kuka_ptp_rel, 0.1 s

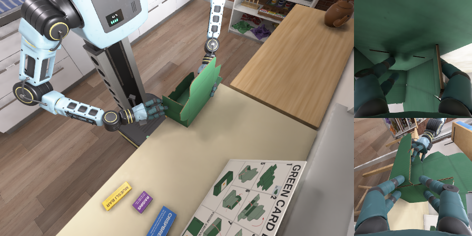R joints -24 41 -14 111 118 -39 -80, 363 -105 814, 41 89 -22, 37 5 93, 27, tips 19 -24 130, 19 19 129, -19 30 130, -19 -35 131. L joints 80 53 -127 105 -16 3 -8, 439 102 769, 30 -70 -65, 92 40 -1, 75, tips 19 49 130, 19 -42 129, -19 -38 131, -19 46 130. Torso joints 682. Base. Camera 718 -396 1443, -36 39 -85, 78 62 -5

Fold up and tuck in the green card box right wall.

R: PTP_REL {A1 3.29, A2 3.78, A3 -3.46, A4 2.16, A5 -6.15, A6 2.18, A7 7.19}
R: GRIP(35.5)
R: SET_thumb({thumb_x 0.0, thumb_y -0.8, thumb_z 1.1})
R: SET_index({index_x 0.0, index_y 1.3, index_z 0.0})
L: GRIP(60.1)
L: SET_index({index_x 0.0, index_y -1.2, index_z 0.1})
